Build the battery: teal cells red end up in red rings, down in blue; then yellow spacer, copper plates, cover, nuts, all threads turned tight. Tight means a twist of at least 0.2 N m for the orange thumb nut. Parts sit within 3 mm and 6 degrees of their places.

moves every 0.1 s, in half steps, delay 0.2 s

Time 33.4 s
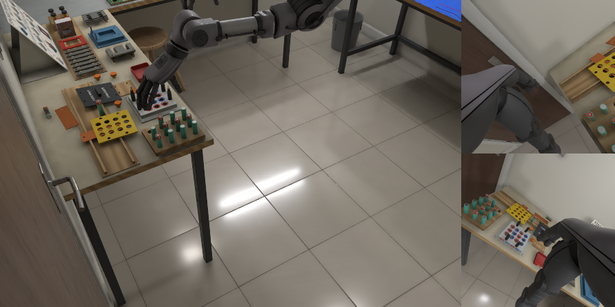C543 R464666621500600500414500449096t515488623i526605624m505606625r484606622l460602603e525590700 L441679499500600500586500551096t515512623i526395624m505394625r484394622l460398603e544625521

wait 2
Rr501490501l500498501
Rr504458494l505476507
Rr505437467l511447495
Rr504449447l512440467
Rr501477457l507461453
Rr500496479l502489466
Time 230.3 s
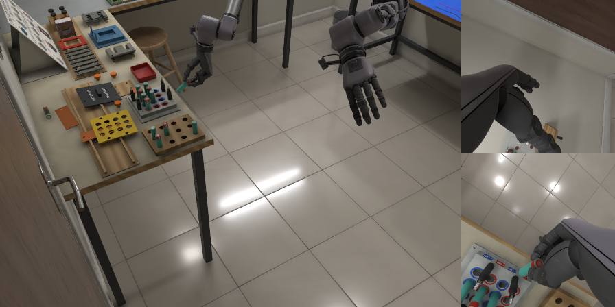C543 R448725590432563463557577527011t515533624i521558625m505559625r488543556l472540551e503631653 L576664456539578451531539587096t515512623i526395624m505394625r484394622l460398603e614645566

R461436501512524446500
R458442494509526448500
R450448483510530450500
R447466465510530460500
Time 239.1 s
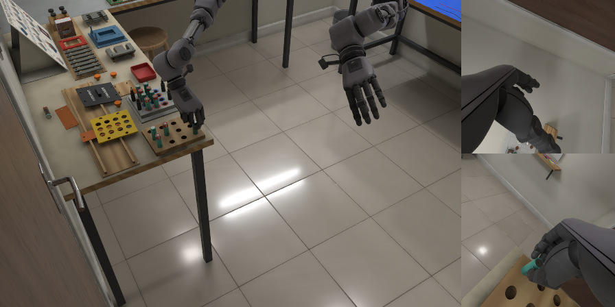C543 R459729530500600500566500425016t515531624i522561626m505562625r489540566l473538559e475650611 L576664456539578451531539587096t515512623i526395624m505394625r484394622l460398603e614645566

Rt501507498i500496498m500498498r500500499l500500499
Rt501511497i500494498m500496498r500500497l500500497
R500494500t501511497
R500482500r500500497
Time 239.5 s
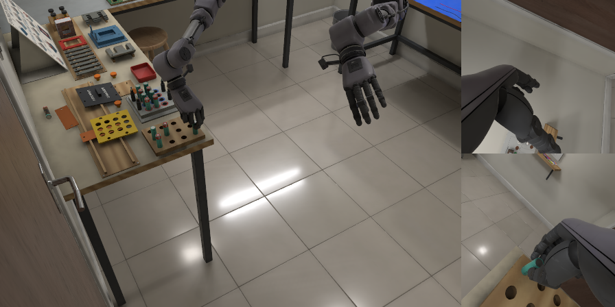C543 R459730530500600500566500425012t515533624i522559625m505560624r489540564l473538558e475650611 L576664456539578451531539587096t515512623i526395624m505394625r484394622l460398603e614645566

R500462500t501511497i499493498m500495498r500500497l500500498
R500442500500502500500m500494498l500500498
R496428505r500500497l500500498
R493420510500502500500t501512497i499493498r500501497l500501498
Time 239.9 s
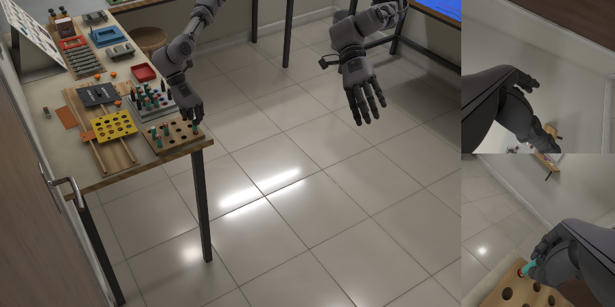C543 R459722529500600500566500425011t515534624i522559626m505560625r489540561l473538555e475649614 L576664456539578451531539587096t515512623i526395624m505394625r484394622l460398603e614645566

R479428528500502500500t501513496l500501498
R459450553500504500500r500501498l500501498
R443474574t502511497m500495498r500501498l500501498
R436490585502502499500t502509497i500494498m500496498
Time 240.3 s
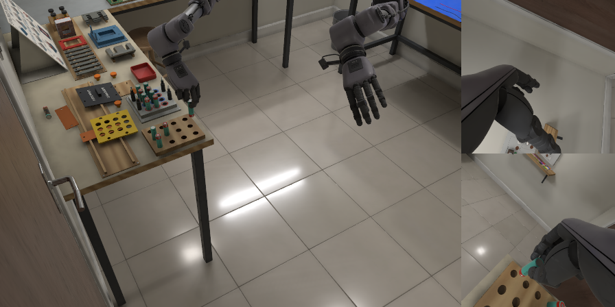C543 R456708534500600499565500424011t515534624i521559626m505560625r488541558l473538553e473648621 L576664456539578451531539587096t515512623i526395624m505394625r484394622l460398603e614645566

R434500586502504499500t501508498i500495498r500501499l500501499
R433502587t501507498m500497499r500501500
R432502590500502500500
R433500587499504498500t501508498
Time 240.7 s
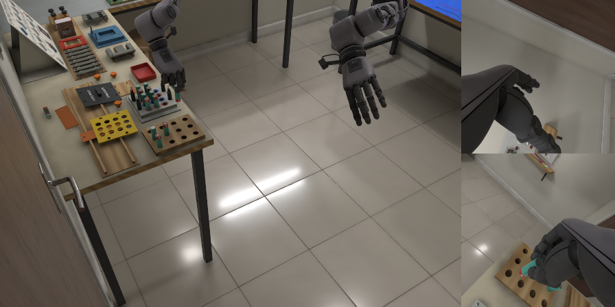C543 R440706555500600500563500422012t515533624i521559625m505560625r488542556l472540551e447633645 L576664456539578451531539587096t515512623i526395624m505394625r484394622l460398603e614645566

R434504586t501509497m500496498
R438510578500502500500
R452526560501502502500
R471548539501504502500t501511497i500494498
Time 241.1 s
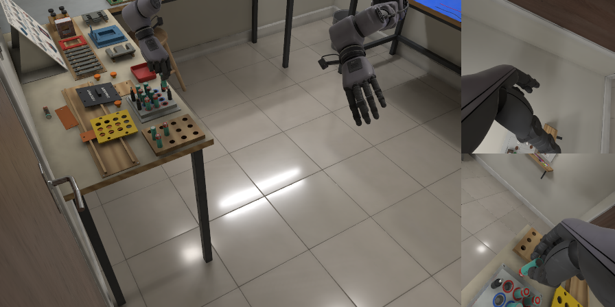C543 R426707573500600500561500421011t515533624i522559625m505560625r488543556l472540551e426611654 L575664456539578451531539587096t515512623i526395624m505394625r484394622l460398603e614645566

R489556518t501513496i499493498m500495498
R498546507t501514496i499492498m500494498
R498528501500500500500
Rt502513496
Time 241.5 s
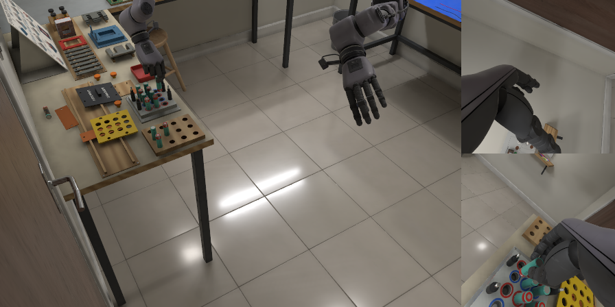C543 R422716579500600500559500420011t515534624i521559625m505560625r488543556l472540551e429614654 L576664456539578451531539587096t515512623i526395624m505394625r484394622l460398603e614645566

Rt502511497i499493498m500495498
Rt501509497i500494498m500496498
Rt501508498i500495498m500497499
R500506500t501506498i500496498m500498499
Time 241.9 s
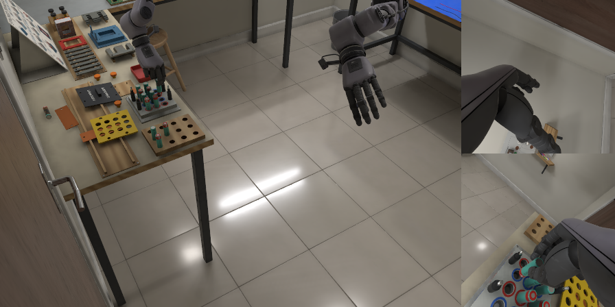C543 R422718579500600500559500420011t515534624i521559626m505560625r488543556l472540551e431618652 L576664456539578451531539587096t515512623i526395624m505394625r484394622l460398603e614645566

R500516500499500498500
R500524500r500500501l500500501
R500528500499500498500t501510497i500494498m500496498
R502526499499500498500t501514496i499492498m500494498
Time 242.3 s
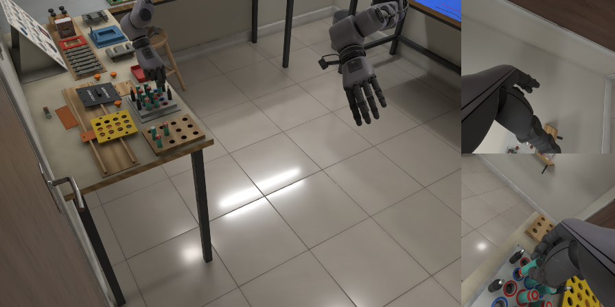C543 R422721579501600500559499420012t515533624i522559625m505560625r488543556l472540551e432619652 L576664456539578451531539587096t515512623i526395624m505394625r484394622l460398603e614645566

R502520499t501515495i499491497m500493497r500500499l500500499
R500512500
R500506500i499492497m500494497
Rt502513496i499493498m500494498
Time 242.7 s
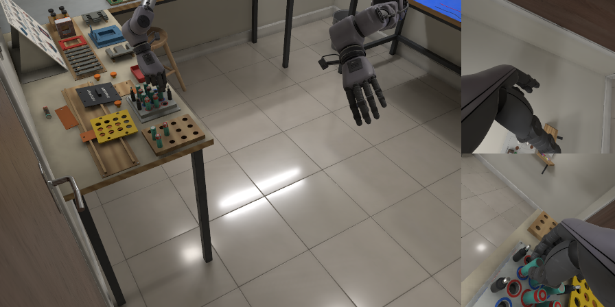C543 R423726579502600499559498420011t515534624i521559625m505560625r488543556l472540551e436624649 L576664456539578451531539587096t515512623i526395624m505394625r484394622l460398603e614645566

Rt502512496m500495498
hold
R498502501t502511497
R498508501t501510497i499493498
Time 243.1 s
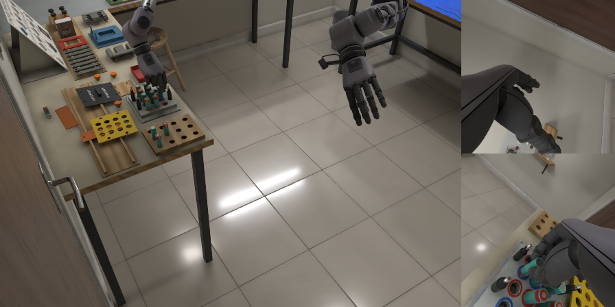C543 R423726579502600499559498420011t515534624i521559626m505560625r488543556l472540551e436625648 L576664456539578451531539587096t515512623i526395624m505394625r484394622l460398603e614645566

R500512500m500495498
R502514499t501510497i500494498m500496498
R500510500t501509498
R500504500i500495498
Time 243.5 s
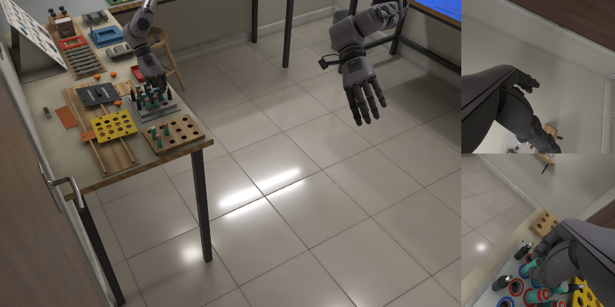C543 R422728579502600499559498420011t515534624i521559626m505560625r488543556l472540551e437626648 L576664456539578451531539587096t515512623i526395624m505394625r484394622l460398603e614645566

Rm500497499
Rt501509497
hold
Rt501504499i500497499m500498499
Rt500500501i500499500m500499500
Rt500499500i500501500m500501500
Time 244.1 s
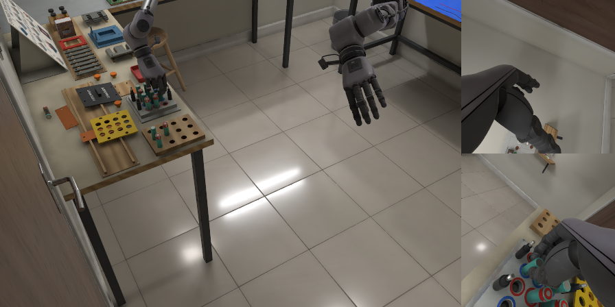C543 R422729579502600499559498420012t515533624i521559625m505560625r488543556l472540551e437627647 L576664456539578451531539587096t515512623i526395624m505394625r484394622l460398603e614645566

hold
Rt500500499i500501500m500502500
Rt500499500i500502500
Rt500496500i500504500m500504500
Rm500503500
Rt500498500i500504500m500502500r500499503l500499503
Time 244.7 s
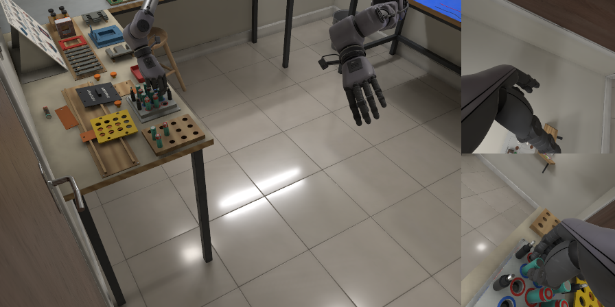C543 R422729579502600499559498420016t515531624i522561626m505562625r488543556l472540551e437627647 L576664456539578451531539587096t515512623i526395624m505394625r484394622l460398603e614645566

Ri500502500r500498506l501498505
R500494500r500497507l500498506
R500484500r500499506l500499505
R499468498500498500500r500500504
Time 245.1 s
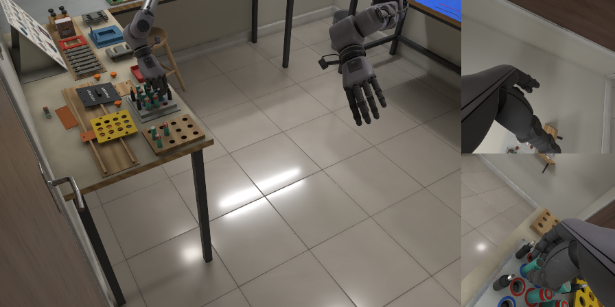C543 R422729579502600499559498420022t515528624i522565626m505565625r488541559l473539553e437627647 L576664456539578451531539587096t515512623i526395624m505394625r484394622l460398603e614645566

R497450500500492500500l500500502
R498446491500486500500
R501456474500482500500r500500501l500500501
R503472448500478500500
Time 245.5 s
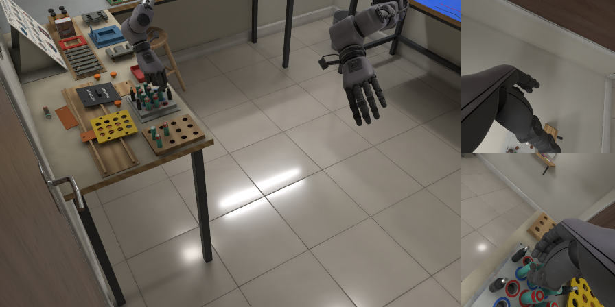C543 R422721578501600499563499422022t515528624i522565626m505565625r489540565l473538559e431619650 L576664456539578451531539587096t515512623i526395624m505394625r484394622l460398603e614645566

R503488420500474500500
R503498403500472500500
R505500399500470500500
R504500398501470502500
